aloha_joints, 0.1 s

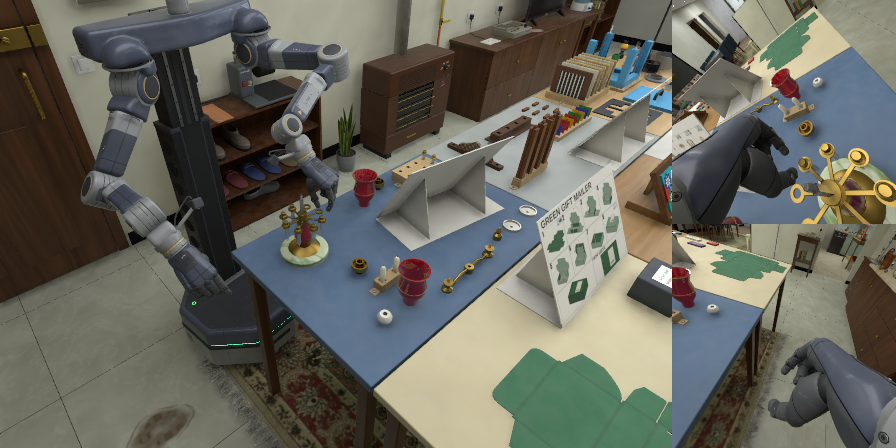R joints 64 47 -59 74 58 -63 10, 548 -362 152, 7 40 -91, 98 -20 -1, 24, tips 15 19 124, 15 74 125, 7 44 74, -10 40 66, -21 39 59. L joints 10 88 -109 81 50 -71 94, 534 9 178, 4 2 -100, -99 -16 -4, 10, tips 16 -29 124, 16 -65 125, 7 -44 65, -10 -42 59, -22 -41 53. Torso joints 646. Base. Camera 1230 -719 917, -52 58 -63, 75 66 0
[0.172, 1.531, -1.894, 1.420, 0.877, -1.231, 1.645, 0.11, 0.016, -0.029, 0.124, 0.016, -0.065, 0.125, 0.007, -0.044, 0.065, -0.010, -0.042, 0.059, -0.022, -0.041, 0.053, 1.124, 0.824, -1.038, 1.295, 1.009, -1.095, 0.174, 0.25, 0.015, 0.019, 0.124, 0.015, 0.074, 0.125, 0.007, 0.044, 0.074, -0.010, 0.040, 0.066, -0.021, 0.039, 0.059, 0.646, 0.000, 0.000, 0.000]

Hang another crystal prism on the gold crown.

[0.282, 1.546, -1.893, 1.491, 0.874, -1.234, 1.645, 0.13, 0.015, -0.028, 0.124, 0.015, -0.066, 0.125, 0.007, -0.044, 0.069, -0.010, -0.041, 0.064, -0.021, -0.039, 0.057, 1.123, 0.811, -1.041, 1.286, 1.003, -1.081, 0.164, 0.25, 0.015, 0.019, 0.124, 0.015, 0.074, 0.125, 0.007, 0.043, 0.074, -0.010, 0.040, 0.065, -0.021, 0.040, 0.059, 0.653, 0.000, 0.000, 0.000]
